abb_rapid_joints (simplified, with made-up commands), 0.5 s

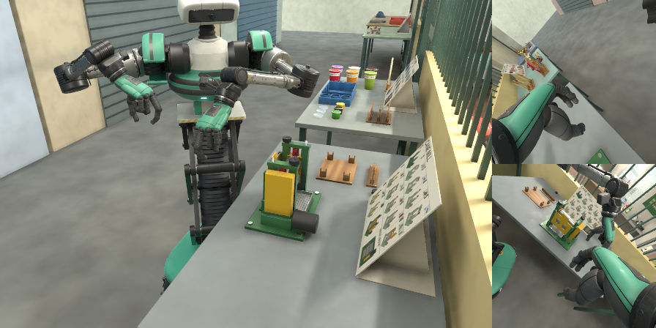R joints 66 71 -43 113 109 -81 -29, 416 -224 332, -1 0 -100, 35 94 0, 42, tips 15 18 124, 24 76 126, 6 76 125, -10 41 66, -21 39 59. L joints 84 21 -72 83 70 -68 14, 560 -42 273, 0 1 -100, -70 71 1, 43, tips 15 -18 125, 24 -75 126, 6 -76 125, -10 -40 66, -21 -39 59. Torso joints 314. Base. Camera 1522 -85 706, -89 14 -44, 16 99 -1
T_ROB_R: MoveAbsJ [66.1,70.9,-43.1,112.8,108.6,-80.7,-28.7], v10, fine, tool0;
T_ROB_R: g_MoveTo 42.2;
T_ROB_R: Set_thumb [14.6,18.3,123.9];
T_ROB_R: Set_index [23.9,75.7,125.7];
T_ROB_R: Set_middle [5.9,75.5,125.3];
T_ROB_R: Set_ring [-9.5,40.6,66.1];
T_ROB_R: Set_little [-21.5,38.9,59.2];
T_ROB_L: MoveAbsJ [83.7,21.4,-71.5,83.2,69.9,-67.9,14.0], v10, fine, tool0;
T_ROB_L: g_MoveTo 42.7;
T_ROB_L: Set_thumb [15.5,-17.9,124.7];
T_ROB_L: Set_index [23.8,-75.5,125.7];
T_ROB_L: Set_middle [5.9,-75.7,125.2];
T_ROB_L: Set_ring [-9.7,-40.0,66.0];
T_ROB_L: Set_little [-21.0,-38.6,59.4];
Set_torso [314.0];
Set_base [0.0,0.0,0.0];

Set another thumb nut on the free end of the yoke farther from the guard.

T_ROB_R: MoveAbsJ [66.1,71.0,-43.0,112.8,108.7,-80.8,-28.8], v10, fine, tool0;
T_ROB_R: g_MoveTo 42.6;
T_ROB_R: Set_thumb [14.7,18.1,123.9];
T_ROB_R: Set_index [23.9,75.6,125.7];
T_ROB_R: Set_ring [-9.6,40.6,66.3];
T_ROB_R: Set_little [-21.3,38.9,59.3];
T_ROB_L: MoveAbsJ [84.2,36.9,-69.3,97.0,66.5,-73.4,28.5], v300, fine, tool0;
T_ROB_L: g_MoveTo 46.5;
T_ROB_L: Set_thumb [14.6,-16.0,124.7];
T_ROB_L: Set_index [23.8,-77.4,125.7];
T_ROB_L: Set_middle [6.8,-77.6,125.2];
T_ROB_L: Set_ring [-9.7,-40.0,66.2];
T_ROB_L: Set_little [-20.7,-38.6,59.4];
